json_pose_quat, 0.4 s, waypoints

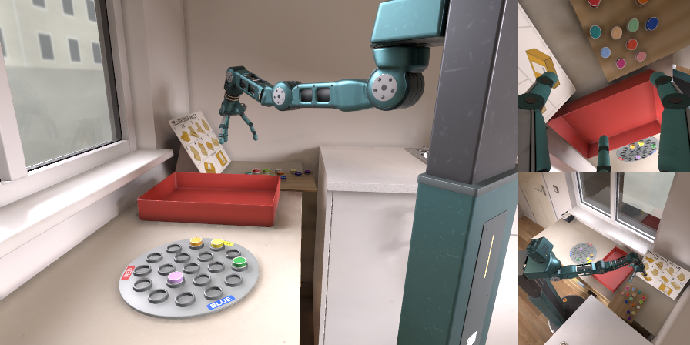R 708 78 1013, -15 2 -99, -99 8 15, 148, tips 0 -84 153, 73 42 153, -72 42 152. Base. Camera -394 735 1239, 79 -55 -27, -58 -82 -1
{"arm": {"position": [0.708, 0.078, 1.013], "rotation": [0.049, 0.675, -0.734, -0.055], "gripper": 0.148, "thumb": [0.000, -0.084, 0.153], "index": [0.073, 0.042, 0.153], "middle": [-0.072, 0.042, 0.152]}, "base": [0.000, 0.000, 0.000]}

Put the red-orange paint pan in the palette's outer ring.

{"arm": {"position": [0.705, 0.071, 1.004], "rotation": [0.046, 0.670, -0.739, -0.051], "gripper": 0.121, "thumb": [0.000, -0.068, 0.152], "index": [0.058, 0.034, 0.153], "middle": [-0.058, 0.034, 0.152]}}
